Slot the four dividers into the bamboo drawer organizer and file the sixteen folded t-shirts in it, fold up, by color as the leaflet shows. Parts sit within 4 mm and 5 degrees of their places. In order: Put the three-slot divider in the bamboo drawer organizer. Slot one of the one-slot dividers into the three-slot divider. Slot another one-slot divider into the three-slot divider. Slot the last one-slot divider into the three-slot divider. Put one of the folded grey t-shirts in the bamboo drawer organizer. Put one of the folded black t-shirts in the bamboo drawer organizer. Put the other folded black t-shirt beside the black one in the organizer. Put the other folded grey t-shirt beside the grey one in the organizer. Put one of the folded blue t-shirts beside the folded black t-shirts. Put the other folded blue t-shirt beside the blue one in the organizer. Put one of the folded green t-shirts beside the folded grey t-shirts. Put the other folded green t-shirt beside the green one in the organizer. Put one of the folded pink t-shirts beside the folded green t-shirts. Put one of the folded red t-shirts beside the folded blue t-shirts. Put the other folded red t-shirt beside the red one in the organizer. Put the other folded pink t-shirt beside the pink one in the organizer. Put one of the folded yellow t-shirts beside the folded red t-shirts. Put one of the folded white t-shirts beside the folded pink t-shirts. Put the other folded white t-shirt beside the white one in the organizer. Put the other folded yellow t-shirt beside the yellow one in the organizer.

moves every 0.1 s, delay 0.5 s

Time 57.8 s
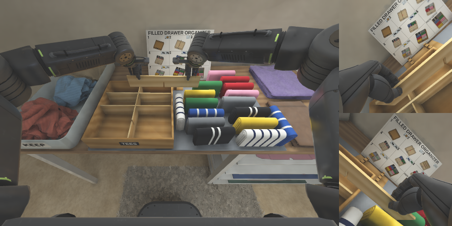C550 R524590377500600500501500600001t512533604i517546605m504547605r489545602l477545591e579530304 L466590378500600500499500400001t513465603i517451604m504451605r490451602l477452592e412541300 E500550

R463501450e476488501 L463501449
R463501450500500500500m500499500 L463501449
R464502451 L464502451
R468503455 L468504455
R477509468t502515495 L478509468
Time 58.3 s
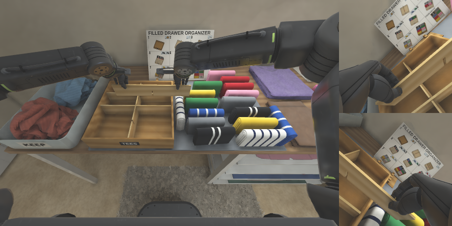C550 R510590359500600500501500600001t512533604i517546605m504547605r489545602l477545591e576525304 L452590360500600501499501400001t513465603i517451604m504451605r490451602l477452592e394541286 E500550

R488514482 L488514481
R496513493 L496512493
L500507498
Lt502490496i501506498r500501500
Rl500499500
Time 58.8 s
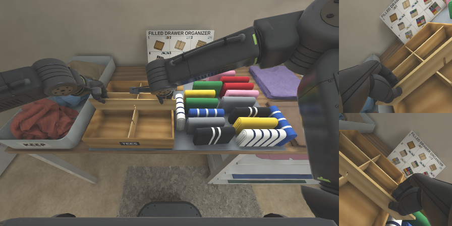C550 R494591338500600501500499600001t512533604i517546605m504547606r489545602l477545591e564521305 L436591339500600501499501400001t513465603i517451604m504451605r490451602l477452592e379546264 E500550

hold
hold
Ri500496498l501498499
hold
R502501500i500496499 L503500499
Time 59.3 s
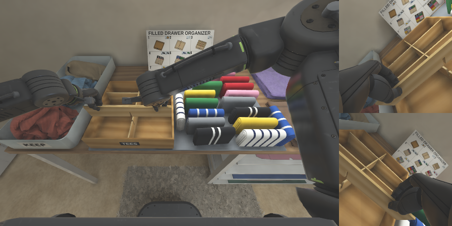C550 R490594334500600500500500600001t512533605i517546605m504547606r489545602l477545591e561523306 L433594334500600500499500400001t513465603i517451604m504451605r490451602l477452592e377549258 E500550

hold
hold
hold
hold
R500505500494500500500e500501500 L501505499494499500500
R500510501489500500500e501505502 L501510500489499500500
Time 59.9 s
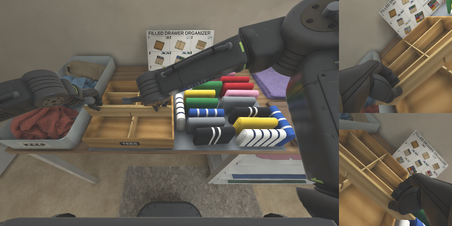C550 R490594334500600500500500600001t512533605i517546605m504547606r489545602l477544591e561523306 L433594334500600500499500400001t513465603i518451604m504451605r490451603l477452592e377549258 E500550

R500514501490500501500 L501514500489499500500
R501516501 L501517500
R501521499498500500500 L501522499
R500525498 L500526498
R500525498 L500525498
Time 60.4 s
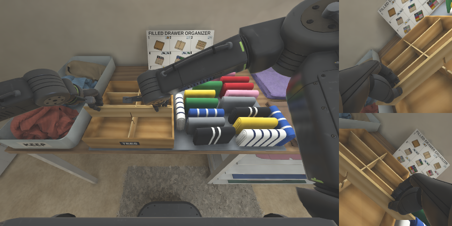C550 R491595334500600496500504600001t512533605i518546605m504547606r489545602l477544591e561523306 L433595334500600496500496400001t513465603i518451604m504451605r490451603l477452592e378548259 E500550

R500522499 L500522499e500501501
R501519500e495507502 L501519499
R501518499 L502517499
R501520499 L502520499
R501523499 L502523499
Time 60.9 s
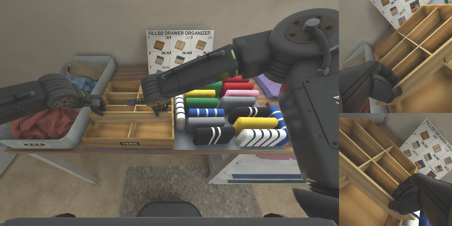C550 R490604334500599489499511599001t512533605i518546605m504547606r489545602l477544591e560528308 L433604334500599489501489401001t513465603i518451604m504451605r490451603l477452592e379549263 E500550

R501521500 L501520500
R501515500 L501515499
L501508499
R501503499
hold
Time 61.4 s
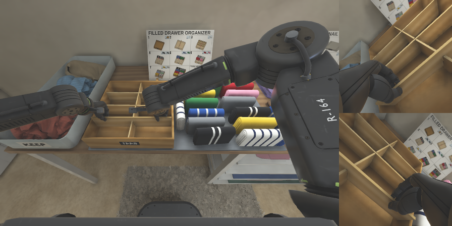C550 R490612334500599489499511599001t512533605i518546605m504547606r489545602l477544591e559532309 L433612334500599489500489401001t513465603i518451604m504451605r490451603l477452592e379550264 E500550

Lt503490496r500502499
hold
Ri500497499 L501501499
hold
hold
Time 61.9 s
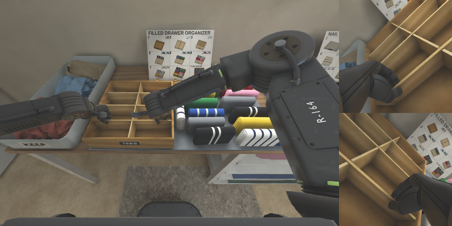C550 R490617335500599489499511599001t512533605i518546605m504547606r489545602l477544591e558536311 L433617334500599489500489401001t513465603i518451604m504451604r490451603l477452592e379552265 E500550

hold
R501502499501500500500t502512496r501495497l501499500 Lt502491497i499504499m500503499r500501500
Rt501505499i500499500r500498499 Lt501496499i500502500m500501500
Rt500499500i500501500m500501500r500501500l500501500 Lt500501500i500499500m500499500r500499500
Ri500501500 Lm500499500l500499500
Rt500499500i500502500m500503500r500502500l500502500 Lt500502500i500498500m500498500r500498500l500497500
Rt500498500i500503500m500503500r500503500l500503500 Lt500502500i500497500m500497500r500497500l500496500
Rt500495500i500505500m500505500r500505500l500505500 Lt500505500i500495500m500495500r500495500l500494500
Rt500490499i500510500m500509500r500511500l499512500 Lt500513500i500489500m500490500r500491500l500489500
Rt501486499i500514500m500513500r501510500l499513501 Lt499516501i500488501m500489501r500491500l500489501
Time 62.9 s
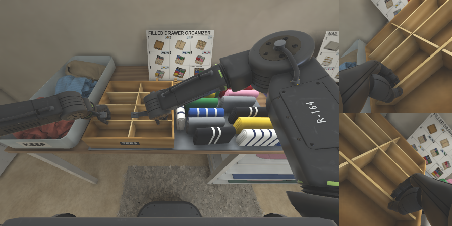C550 R490617335500599489499511599003t512532605i518547605m504547606r489546602l477544591e558536310 L433617334500599489500489401003t514466603i518451605m504451605r489451603l477452592e380552265 E500550

Rt501483500i500517500m500516500r501513500l499517501 Lt499513501r500490500l500489500
Rt500482500i500518500m500516500r500514501l499517501 Lt499508501m500495500
Rt500485500i500515500m500514500r500518500l500517498 Li499499500
Ri500508500l501511498
Ri500503500l501505498
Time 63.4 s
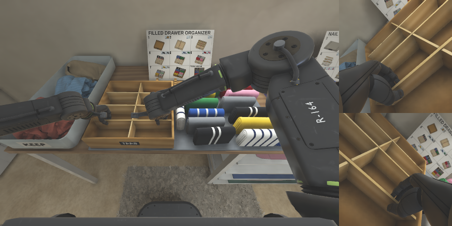C550 R490617334500599490499511599014t512526605i518553605m504553605r489552602l477551591e557536310 L433617334500599489500489401015t514472603i518445605m504444605r489445602l477445592e380552265 E500550

hold
Rt500499500
hold
hold
R501500499
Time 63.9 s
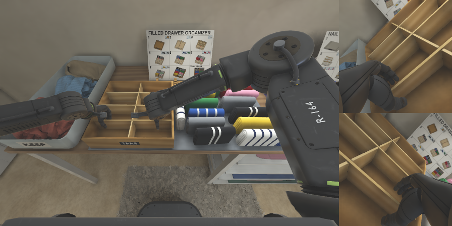C550 R490617334500599490499510599060t512503605i518576606m504575606r490575602l476575592e557536310 L433617334500599489501489401037t512486605i518436606m504435605r489435603l477434592e380552265 E500550

R501494499
R501485499 L501500499
R501470499 L501494499
R501457499 L501485499
R505447499e513467489 L501470499
R512444500e519465486 L502456499
R528454502e528462481 L512451498501500500500
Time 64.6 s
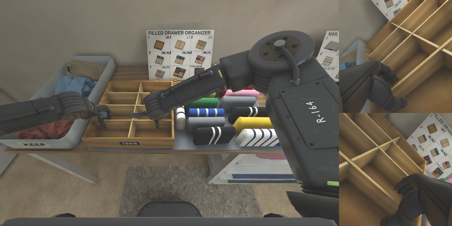C550 R490617334500599490499510599063t512501605i518577606m504577606r490577602l477578590e558536310 L433617334500599489501489401038t512486605i517436605m504435605r489435603l477434592e380552265 E500550

R545468504501500500500e540469478 L525454498502500500500
R558481506e549480478 L542469498
R563487507501500500500e556490477 L556484498503500500500
R565490507501500500500 L564496498503500500500e530480547
R564491506e558506474 L567500497504500500500e538473549
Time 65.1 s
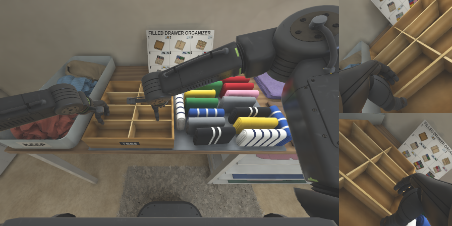C550 R492598335500599490499510599063t512501605i518577606m504577606r490577602l477578590e563525307 L433608334500599489501489401038t512486605i517436605m504435605r489435603l477434592e379550263 E500550

R564490506502500499500 L566500497504500500500e546463548
R564490506 L566500496504500500500e555462546
R564490506502501499500 L566500496504500500500e561460541
R563491506 L566501496504500500500e567464536
R563491506 L565501497e570467529
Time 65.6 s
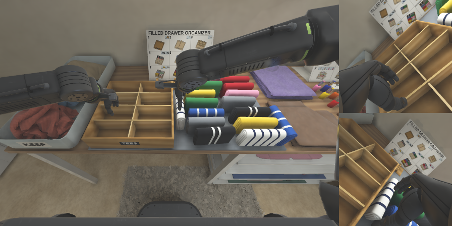C550 R515587338499600492499508600063t512501605i518577606m504577606r490577602l477578590e584517297 L451595334500600493501493400038t512486605i517436605m504435605r489435603l477434592e385543275 E500550

R563490506502500500500 L565501497503500499500e571474523
R563490506 L565501497504500499500e573477517
R562490506502500499500 L565500497505500499500e570486513
R562490506 L565501496504500500500e567495510
R561490506502500499500 L564501496504500500500e563503507
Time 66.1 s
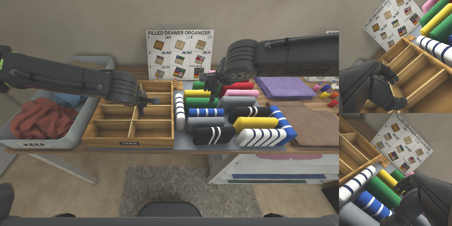C550 R543583341500600494500506600063t512501605i518577606m504577606r490577602l477578590e608522282 L480595333500600498501498400038t512486605i517436605m504435605r489435603l477434592e410527295 E500550

R562489506 L564501497504500499500e558513507
R561490506 L564500497504501499500e552526508
R559490505502501499500 L561504497504500499500e547535508
R555491505 L555509497e546535504
R545492504 L540515498503500499500
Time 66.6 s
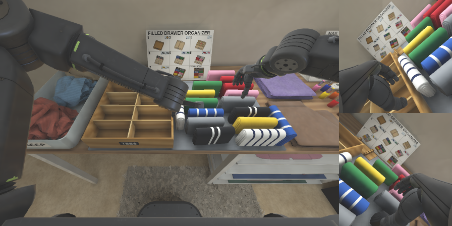C550 R571578344499600496499504600063t512501605i518577606m504577606r490577602l477578590e622531266 L509595333499600504501504400038t512486605i517436605m504435605r489435603l477434592e442519304 E500550

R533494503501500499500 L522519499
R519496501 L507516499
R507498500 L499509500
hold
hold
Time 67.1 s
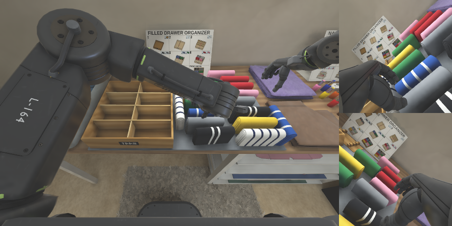C550 R598574347499600499500501600063t512501605i518577606m504577606r490577602l477578590e627539255 L537596332499600509502509400038t512486605i517436605m504435605r489435603l477434592e466529307 E500550

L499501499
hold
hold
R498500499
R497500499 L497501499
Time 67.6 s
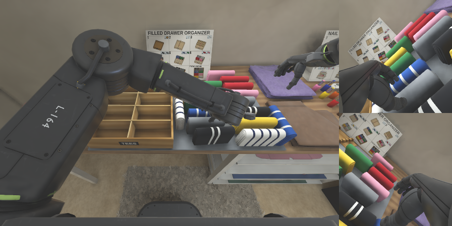C550 R607572348500600500500500600063t512501605i518577606m504577606r490577602l477578590e628540254 L543602331500599511501511401038t512486605i517436605m504435605r489435603l477434592e472535307 E500550

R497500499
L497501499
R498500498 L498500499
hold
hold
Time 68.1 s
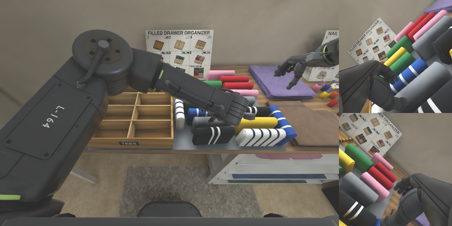C550 R607572348500600500500500600063t512501605i518577606m504577606r490577602l477578590e628540254 L543602332500599511501511401038t512486605i517436605m504435605r489435603l477434592e472535307 E500550

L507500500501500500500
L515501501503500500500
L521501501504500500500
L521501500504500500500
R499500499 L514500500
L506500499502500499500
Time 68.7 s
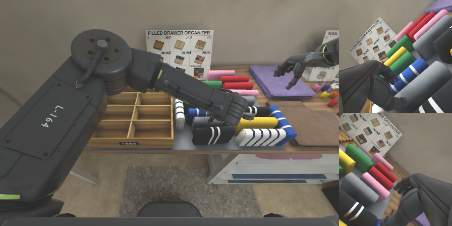C550 R607572348500600500500500600063t512501605i518577606m504577606r490577602l477578590e628540254 L542602331500599511501511401038t512486605i517436605m504435605r489435603l477434592e471535307 E500550

hold
L498501499
hold
L499502499
L498507499
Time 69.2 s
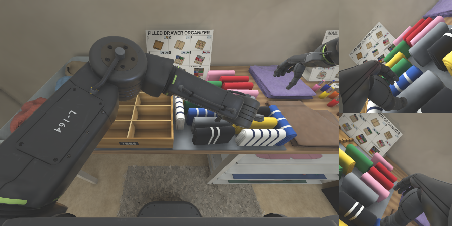C550 R607572348500600500500500600063t512501605i518577606m504577606r490577602l477578590e628540254 L550602332499599515501515401038t512486605i517436605m504435605r489435603l477434592e478537305 E500550

L497514499
L496520499
L497522499
L498521499e502516502
L499518499
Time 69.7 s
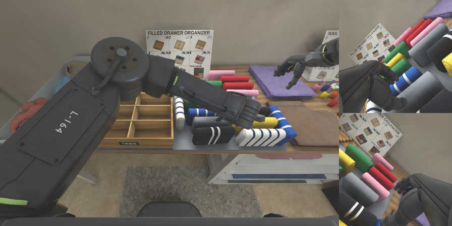C550 R607572348500600500500500600063t512501605i518577606m504577606r490577602l477578590e628540254 L550602332500599516502516401038t512486605i517436605m504435605r489435603l477434592e479537305 E500550

L499512498
hold
hold
L499502499t500501500m499500501
Lt500502500
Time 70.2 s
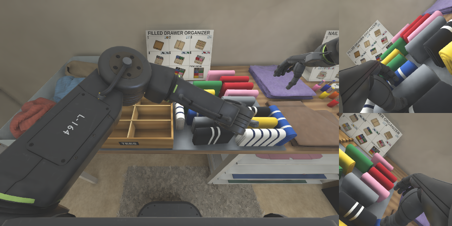C550 R607572348500600500500500600063t512501605i518577606m504577606r490577602l477578590e628540254 L549609333500599516502516401038t512486605i517436605m504435605r489435603l477434592e479542305 E500550

Lt500497500i500503500m500502501r500503500l500503500
Lt500495500i500505500m500505500r500506500l500505500
Lt500498500i500506500m500506500
Lt500496499i500502499m500501499r500506500l500505500
Lt501490498i500503499m500501499r500502499
Lt501484497i500505499m500502499r500502499
Li500506499
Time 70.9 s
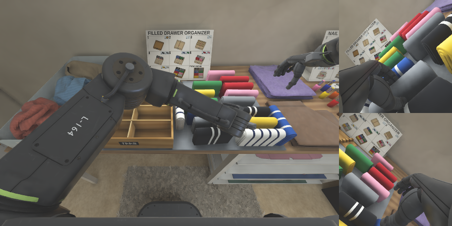C550 R607572348500600500500500600063t512501605i518577606m504577606r490577602l477578590e628540254 L549612333500599516502516401035t512484605i517437606m503437606r489436603l477435592e479544306 E500550

Li500507499m500504499r501502499l500501500
hold
hold
Lr500502500
hold
hold
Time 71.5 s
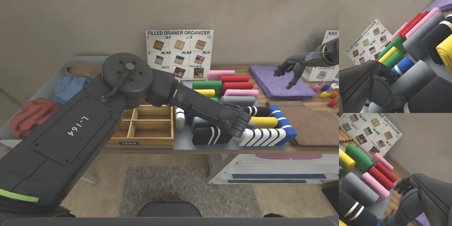C550 R607572348500600500500500600063t512501605i518577606m504577606r490577602l477578590e628540254 L549612333500599516501516401032t512483604i518438605m503438605r490438602l477441592e479544306 E500550

L499493499
L499483499e499484498
L499465499e499469495
L499450499e496460493
L499439499t501486497i500508499m500505499l500501500e495455490
L497437500e492455488
L488443509e484462492
L476454521e473473498
L464472534499500500500e462491508
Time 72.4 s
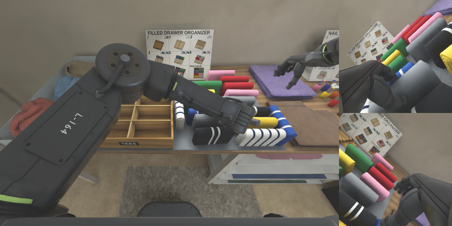C550 R607572348500600500500500600063t512501605i518577606m504577606r490577602l477578590e628540254 L549604332500599516501516401032t513482604i518438605m503438605r489438602l477442592e479540305 E500550

L456487541e456506514
L452497545e457505511
L451501545499500500500e463494503
L451501545e466491499
L451499544500501500500e468497501
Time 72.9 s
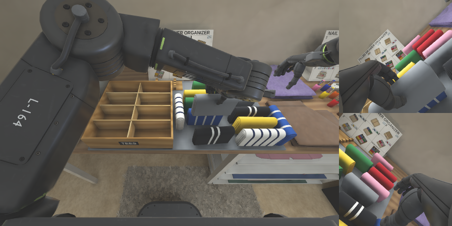C550 R607572348500600500500500600063t512501605i518577606m504577606r490577602l477578590e628540254 L544580337500599516501516401032t513483605i518438606m503438605r489438602l477442592e472522302 E500550

L451499545500501500500e467505503
L450500545e470508503
L450500546499500500500
L451500545
L451500545
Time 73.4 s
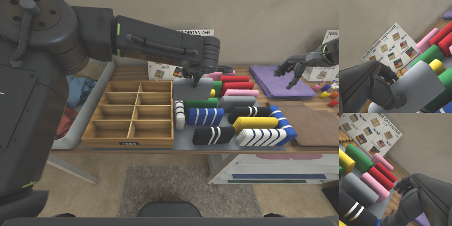C550 R607572348500600500500500600063t512501605i518577606m504577606r490577602l477578590e628540254 L524578357500599514501514401032t513483605i518438606m503438605r489438602l477442592e454522305 E500550

L452500544500501500500
L453501543t499486497m501504499r500502499
L456502540e496514504
L468508529500500500500
L480512517
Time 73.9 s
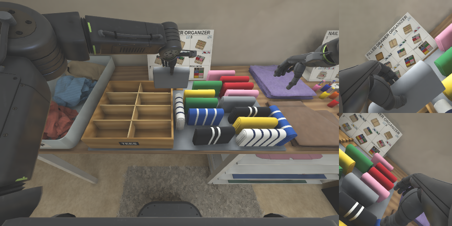C550 R607572348500600500500500600063t512501605i518577606m504577606r490577602l477578590e628540253 L503578378500599512500512401032t513483605i518438606m503438605r489438602l477442592e441526307 E500550

L492511506
hold
hold
L499500498
hold
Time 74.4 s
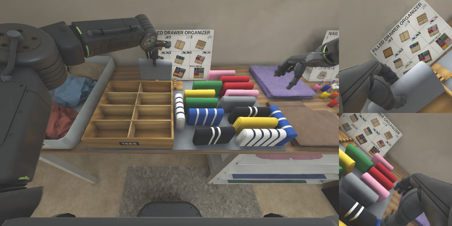C550 R607572348500600500500500600063t512501605i518577606m504577606r490577602l477578590e629540253 L485580395500599511499511401032t512483605i518438606m504438605r489438602l477442592e436533308 E500550

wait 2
L499506497501500499500
L498514495502500498500
L497526494502500497500
L498534495502500498500
L499541497e501515503
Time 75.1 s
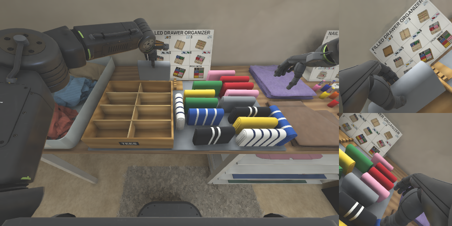C550 R607572348500600500500500600063t512501605i518577606m504577606r490577602l477578590e629540253 L484582397500599511499511401032t512483605i518438606m504438605r489438602l477442592e436535309 E500550

L499543500501500499500t501485497i499508498r500501500
L499543501
L499539501
L499530501
L499521499
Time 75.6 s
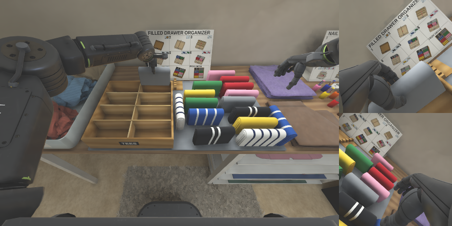C550 R607572348500600500500500600063t512501605i518577606m504577606r490577602l477578590e629540253 L483591395503599514500514401032t512483605i518438606m504438605r489438602l477442592e433538309 E500550

L499512499
hold
hold
hold
Lt500493499i500504500m500502500r500501500
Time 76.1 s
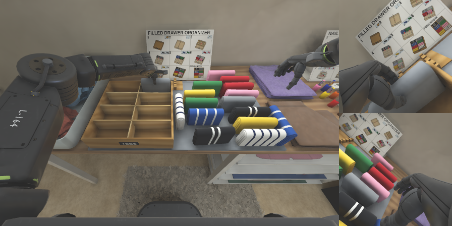C550 R607572348500600500500500600063t512501605i518577606m504577606r490577602l477578590e629540253 L483608396503599514499514401032t512483605i517439605m504438605r489438602l477442592e435547310 E500550

L499499498t500501500i500501500m500501500r500501500
L499497497i500499500m500499500r500499500l500499500
L499494497t500501500i500498500m500498500r500498500l500498500
L499488498t500501500i500497500m500497500r500497500l500497500
L500481498t500503500i500497500m500497500r500496500l500496500
L503470494t500508500i500492500m500492500r500492500l500487500e500478498
L508463488t500513500i500488500m500488500r500487500l500486500e499474497
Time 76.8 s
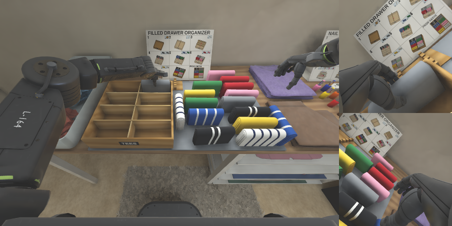C550 R607572348500600500500500600063t512501605i518577606m504577606r490577602l477578590e628540253 L483610396503599514499514401033t512483605i517438606m504438606r489438602l477442592e435548311 E500550

L519469475499499500500l500488499e500474496
L530483463498499501500e504480497
L537494455497499501500l500496499e509483498
L540499452497499501500e514484499
L541501451497499500500
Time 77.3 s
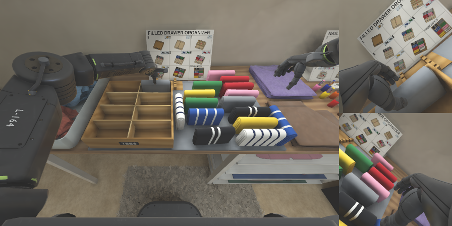C550 R607572348500600500500500600063t512501605i518577606m504577606r490577602l477578590e629540253 L484603396503599514500514401041t512487605i517433606m504433606r489433602l477436592e434545310 E500550

L540501451497498500500l500499500
L540502451496498500500
L540501452
L541501451497499501500e530492500
L541501451497499501500e533490498
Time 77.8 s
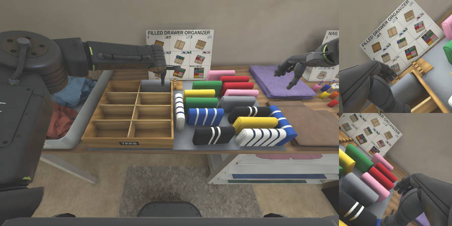C550 R607572348500600500500500600063t512501605i518577606m504577606r490577602l477578590e628540254 L497595381502599512501512401062t512498605i517423606m504423606r489423602l477422591e436535309 E500550

L541501451497499501500e537487496
L540501452497499500500e537490495
L539501452497499500500e534503498
L539501452497499500500e534511499
L539501452497499500500e539504494
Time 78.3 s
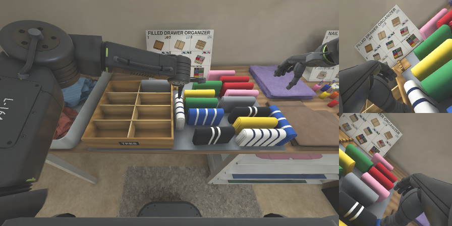C550 R607572348500600500500500600063t512501605i518577606m504577606r490577602l477578590e628540254 L515595360502600508503508400063t512498605i517423606m504423606r489422602l477422591e445532309 E500550

L539501453497499501500e544492487
L537506455497499501500e545491484
L533511460497499500500e541495484
L521517473
L510518486
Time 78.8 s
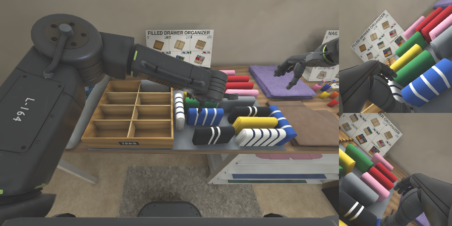C550 R607572348500600500500500600063t512501605i518577606m504577606r490577602l477578590e628540254 L533595338501600504505504400063t512498605i517423606m504423606r489422602l477422591e461530308 E500550

L502513495
L499507498500500500500
hold
hold
hold
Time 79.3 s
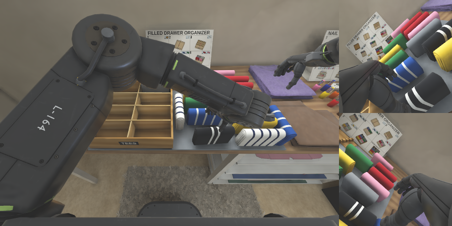C550 R607572349500600500500500600063t512501605i518577606m504577606r490577602l477578590e628540254 L549599320500600500507500400063t512498605i517423606m504423606r489422602l477422591e479530303 E500550

L499506499t500499500i500501500m500503500r500503500l500503501
L499512499t500496500i500503500m500505500r500505500l500505501e501510503
L499520499r500505500l499505501e502516504
L499524499t500496500i500504500m500505500r500505500l499503500e501520505
L499524499t500497500i500503500m500505500r500505500l499500499e503518503
